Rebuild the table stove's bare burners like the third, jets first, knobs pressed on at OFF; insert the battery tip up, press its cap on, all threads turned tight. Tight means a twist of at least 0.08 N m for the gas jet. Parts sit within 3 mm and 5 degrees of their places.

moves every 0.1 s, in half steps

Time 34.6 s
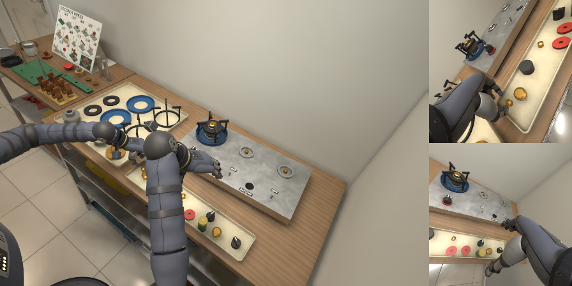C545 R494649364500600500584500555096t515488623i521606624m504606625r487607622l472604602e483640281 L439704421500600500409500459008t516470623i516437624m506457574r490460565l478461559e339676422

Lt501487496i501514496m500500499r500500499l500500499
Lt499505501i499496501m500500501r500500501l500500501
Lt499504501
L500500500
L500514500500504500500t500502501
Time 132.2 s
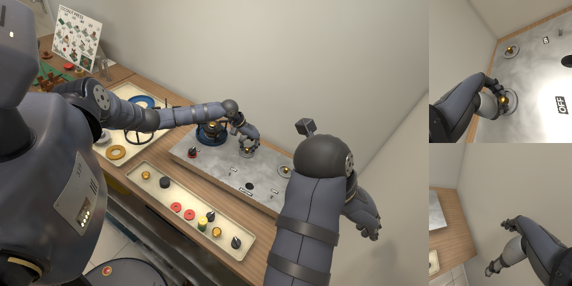C545 R562609312500600500600500506096t515488623i521606624m504606625r487607622l472604602e511600246 L548696442500600499400500493019t515470625i524436625m506436625r490458557l478458552e447656429

L501500498500400500500m500499500r500501507l500501503
L501500498502398501500l501501505
L502500497502398501500l501501504
L502500497500398503500r500500502
L501500498500400503500r500500502l500500502
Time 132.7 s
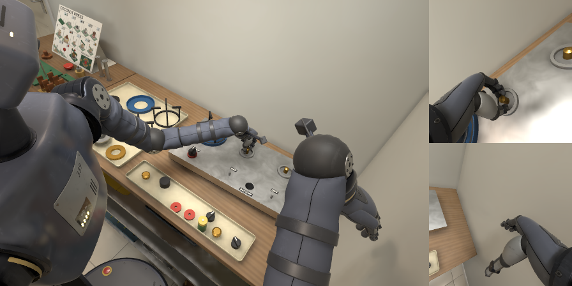C545 R562609313500600500600500506096t515488623i521606624m504606625r487607622l472604602e511600246 L549696442501600499449500414020t515471625i524436625m507436625r490459565l479461558e456664412

L502500497500400503500
L502502497500398503500l500500501
L502500497500400503500
L502498497500414503500
L501498496500434503500
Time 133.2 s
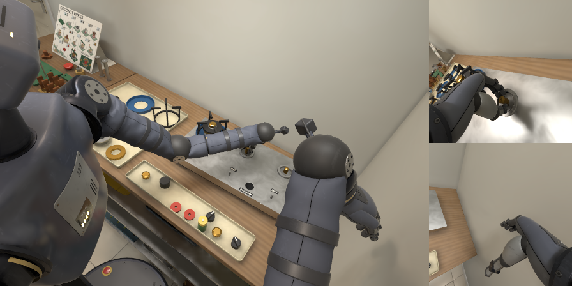C545 R562609312500600500600500506096t515488623i521606624m504606625r487607622l472604602e511600246 L549696442501600500537500407020t515471625i524436625m507436625r490459566l479461560e479654398

L500498497500462503500
hold
hold
L498500499500500500500
hold
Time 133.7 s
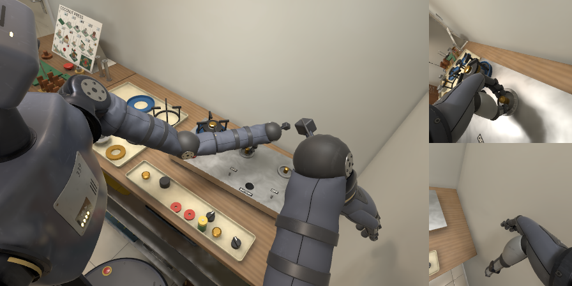C545 R562609313500600500600500506096t515488623i521606624m504606625r487607622l472604602e511600246 L549696442501600501552500415020t515471625i524436625m507436625r490459566l479461560e484649397

Lt500496500i500502500m500503500
Lt500494500i500505500m500505500
L500500500500502500500t500494500m500505500
L499500502500504500500t500494500i500505500m500505500
L499500502500506500500t500497499i499501500m500501500
